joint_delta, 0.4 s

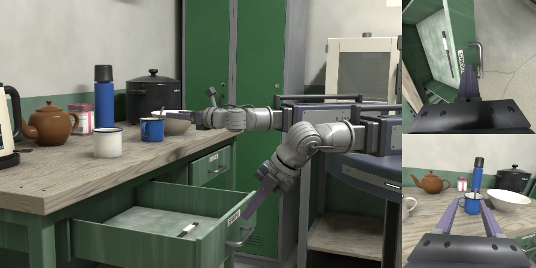R joints 6 8 16 -89 -55 -90, 588 -424 957, 49 -87 -1, -87 -49 0, 50. L joints -3 10 17 27 -68 41, 560 39 763, 35 -45 -82, -58 59 -56, 0. Torso joints 469. Camera 1054 988 1122, -36 -92 -15, -93 36 1

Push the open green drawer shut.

R476495495498534500530 L413534534402527621500
